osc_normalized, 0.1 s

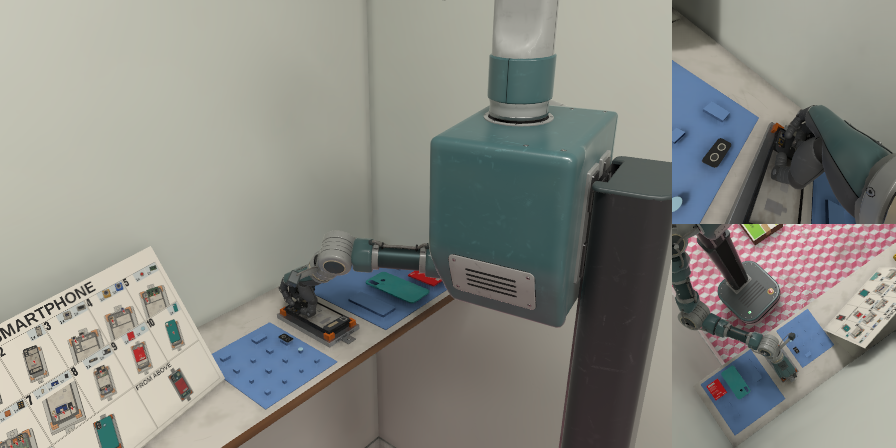R 592 -197 874, 10 -2 -99, 98 -18 10, 14, tips 17 27 106, 17 67 107, 6 43 74, -10 40 66, -22 39 60. Base. Camera -190 711 1630, 54 -74 -41, -82 -57 -5

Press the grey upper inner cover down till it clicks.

[0.007, -0.002, 0.000, 0.000, 0.000, 0.000, 0.71, 0.000, 0.000, 0.000, 0.000, 0.000, 0.000, 0.000, 0.000, 0.000, 0.000, 0.000, 0.000, 0.000, 0.000, 0.000, 0.000, 0.000, 0.000]
